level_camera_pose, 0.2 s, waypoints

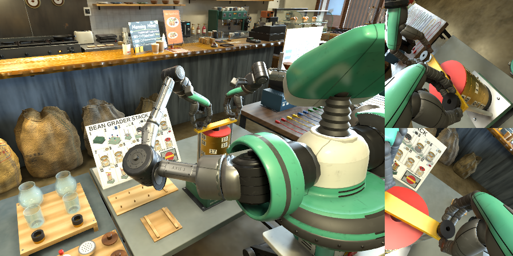R 172 424 961, -1 100 -1, -53 0 85, 26, tips 11 25 124, 24 67 125, 6 67 125, -10 40 63, -21 40 57. L 35 424 867, -2 100 1, -92 -2 -39, 25, tips 19 -26 125, 24 -66 125, 6 -67 125, -10 -40 63, -21 -39 57. Base. Camera 790, 1 45 89, 100 -1 0
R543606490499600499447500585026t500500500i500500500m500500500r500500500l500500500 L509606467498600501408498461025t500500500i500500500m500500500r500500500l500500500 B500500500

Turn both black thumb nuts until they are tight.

R543606490500600500440500580029t501499500i500502500m500502500r500500501l500500501 L509606467499600501411499455029t498502500i500499500m500497500r500500501l500500501
